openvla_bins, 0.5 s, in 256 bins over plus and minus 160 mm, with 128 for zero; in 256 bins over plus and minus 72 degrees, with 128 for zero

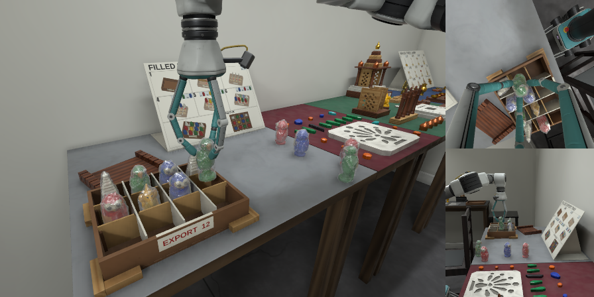R -36 2 468, 1 91 41, -42 38 -83, 34, tips 0 -23 199, 21 12 199, -19 11 199. Base. Camera 320, -1 -91 -41

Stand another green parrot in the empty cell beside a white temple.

128 160 142 129 127 128 27 128 128 128 128 128 128 128 128 128 128 128 128
